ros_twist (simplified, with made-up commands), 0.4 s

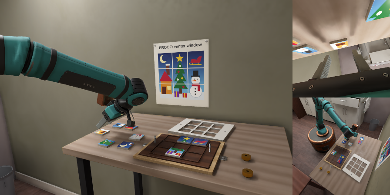R 808 -187 49, 12 75 -65, -99 16 0, 57. Camera 93 -699 326, 90 39 -20, 39 -92 -6

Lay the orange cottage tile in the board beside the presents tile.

twist: {linear: {x: 0.006, y: 0.036, z: -0.035}, angular: {x: 0.00, y: 0.00, z: 0.00}}
gripper: {position: 0.057}
